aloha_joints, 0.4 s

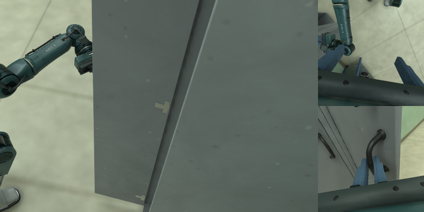R joints 19 -1 -14 73 -76 -103 -90, 465 -351 906, 1 -98 -19, -100 -1 1, 12. L joints 116 8 -89 97 -64 91 -91, 349 -45 1183, 0 0 -100, 0 100 0, 110. Torso joints 465. Camera 31 -1009 1877, 43 41 -80, 80 -59 13
[2.022, 0.144, -1.554, 1.697, -1.118, 1.594, -1.580, 1.00, 0.337, -0.021, -0.246, 1.277, -1.321, -1.803, -1.572, 0.11, 0.465]

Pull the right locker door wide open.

[2.020, 0.143, -1.555, 1.693, -1.119, 1.594, -1.582, 1.00, 0.404, -0.047, -0.235, 1.173, -1.317, -1.809, -1.551, 0.02, 0.465]
